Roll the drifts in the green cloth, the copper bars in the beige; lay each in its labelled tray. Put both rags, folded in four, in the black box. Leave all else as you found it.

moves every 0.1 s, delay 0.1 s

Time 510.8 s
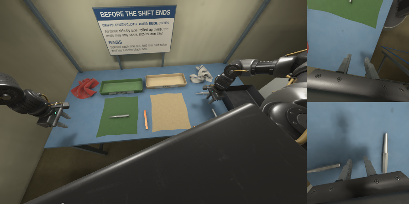C557 R603662357500600500486500599031e633554321 L381634304500600500510500400040e355534258 E477557

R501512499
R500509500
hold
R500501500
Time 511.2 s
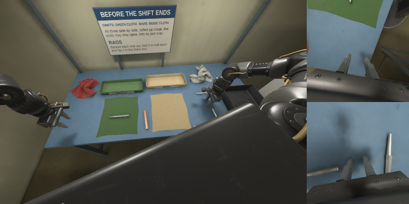C557 R603666357500600500486500599031e632555322 L381634304500600500510500400040e355534258 E477557

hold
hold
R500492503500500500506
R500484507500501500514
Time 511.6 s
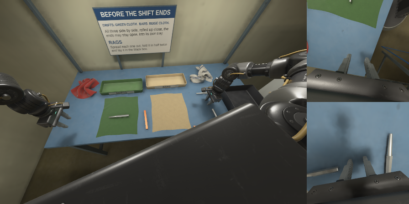C557 R603666357500600500486500599031e632555322 L381634304500600500510500400040e355534258 E477557

R500480508500502500500
R500481510500502500503
R502489516500502500500
R503497524500503500500
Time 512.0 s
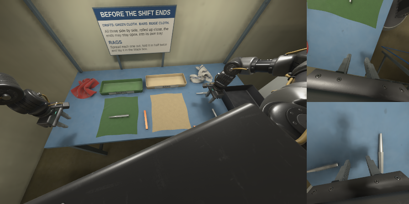C557 R603658361500600500489500599047e632553322 L381634304500600500510500400040e355534258 E477557

R504501528500504500500
R503501529500504500503
R503500528500504500500
R503500526501504500500
